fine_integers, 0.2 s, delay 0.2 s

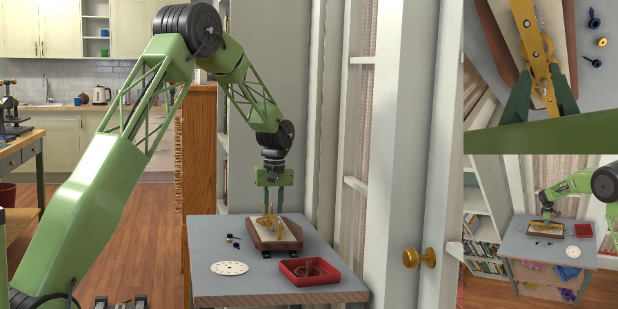R 852 78 92, 0 0 -100, -77 64 0, 30. Base. Camera -353 -889 526, 72 68 -16, 69 -72 1
85200,7832,9211,13249,-28469,-27,3029,0,0,0

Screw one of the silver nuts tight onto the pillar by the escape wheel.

84441,7010,13097,13020,-28572,-29,2970,0,4,1
